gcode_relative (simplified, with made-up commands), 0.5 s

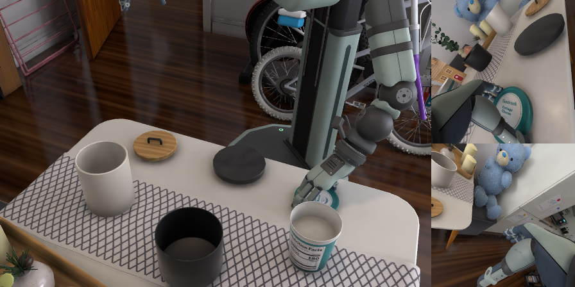R 541 72 268, 0 0 -100, 100 0 0, 81, tips 13 -10 103, 18 89 104, 3 90 105, -11 90 102. L 327 619 10, 3 -4 -100, -99 -16 -2, 81, tips 14 16 100, 18 -89 104, 4 -92 104, -11 -85 102. Camera 755 1129 683, -28 -72 -64, -93 36 0

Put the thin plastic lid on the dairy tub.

T2 G91 G1 X0.4 Y-0.1 Z10.4 A0.0 B0.0 C0.0 S77.8
